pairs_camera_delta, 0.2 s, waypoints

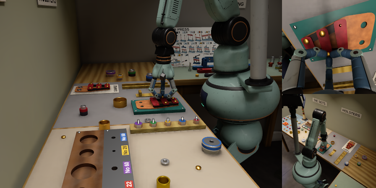R 91 14 994, 0 94 34, -81 -20 56, 9, tips 0 -14 131, 10 6 131, -10 6 131. Base. Camera 379, 0 -94 -33

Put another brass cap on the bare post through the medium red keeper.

position x=+0 y=+2 z=+0 grip=-9 thumb thumb_x=+0 thumb_y=+6 thumb_z=-4 index index_x=-8 index_y=-7 index_z=-7 middle middle_x=+8 middle_y=-4 middle_z=-6
